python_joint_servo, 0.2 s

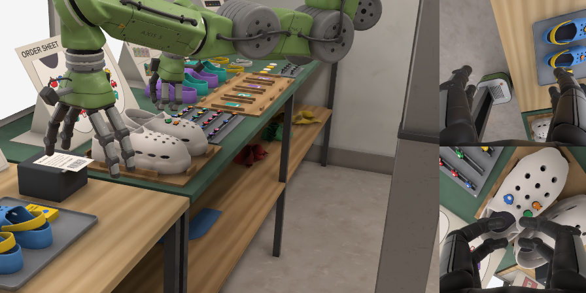R joints -25 3 42 63 130 121 30, 549 -19 119, 22 -6 -97, -64 75 -19, 18, tips 18 -17 130, 18 17 131, -18 15 130, -18 -15 130. L joints 50 15 69 23 128 138 -117, 414 594 227, 0 -1 -100, 97 -26 0, 126, tips 18 74 147, 18 -74 147, -18 -74 147, -18 74 147. Torso joints 788. Base. Camera -87 1448 626, 28 -89 -36, -95 -32 4
right.servo_j([-0.436, 0.046, 0.742, 1.102, 2.265, 2.114, 0.528])
right.gripper.move(0.018)
right.move_thumb(0.018, -0.017, 0.130)
right.move_index(0.018, 0.017, 0.131)
right.move_middle(-0.018, 0.015, 0.130)
right.move_ring(-0.018, -0.015, 0.130)
left.servo_j([0.873, 0.262, 1.213, 0.405, 2.231, 2.405, -2.051])
left.gripper.move(0.126)
left.move_thumb(0.018, 0.074, 0.147)
left.move_index(0.018, -0.074, 0.147)
left.move_middle(-0.018, -0.074, 0.147)
left.move_ring(-0.018, 0.074, 0.147)
torso.move(0.788)
base.move(0.000, 0.000, 0.000)

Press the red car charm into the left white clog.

right.servo_j([-0.326, 0.033, 0.768, 1.097, 2.351, 2.105, 0.296])
right.move_thumb(0.018, -0.017, 0.131)
right.move_middle(-0.018, 0.016, 0.130)
right.move_ring(-0.018, -0.016, 0.130)
left.servo_j([0.873, 0.263, 1.211, 0.405, 2.232, 2.404, -2.050])
